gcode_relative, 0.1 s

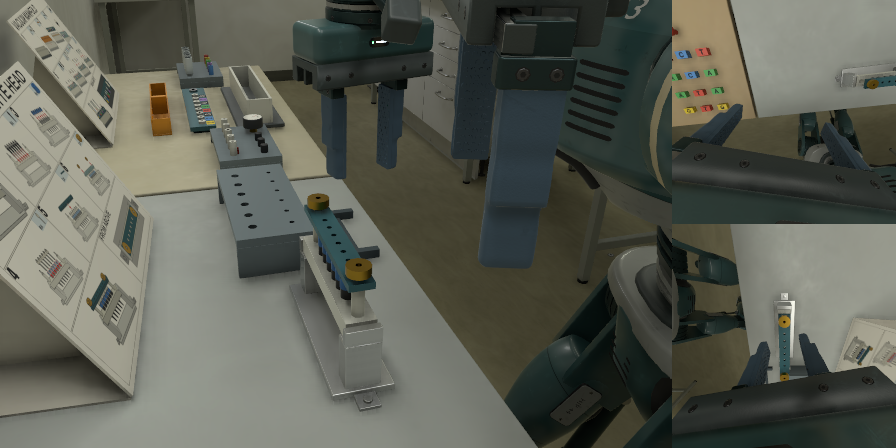R 340 107 256, -1 0 -100, 84 54 0, 42. L 273 351 341, 0 0 -100, 0 -100 0, 110. Base. Camera 325 633 458, 7 -89 -46, -100 -7 0

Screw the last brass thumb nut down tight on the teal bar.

M2
